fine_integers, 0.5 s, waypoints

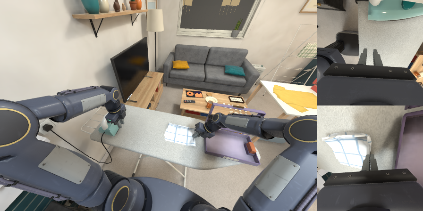R 480 -116 903, 0 41 -91, -1 -91 -41, 2. L 351 332 1046, 0 -1 -100, 100 0 0, 18. Base. Camera 52 22 1553, 70 19 -69, 26 -96 0
47964,-11569,90294,-27218,136,-34,197,35141,33207,104575,22204,22160,-46,1763,0,0,0

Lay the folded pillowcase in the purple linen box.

47916,-18949,95502,-27179,134,-49,0,35125,33150,104602,22200,22156,-49,1763,14,24,0
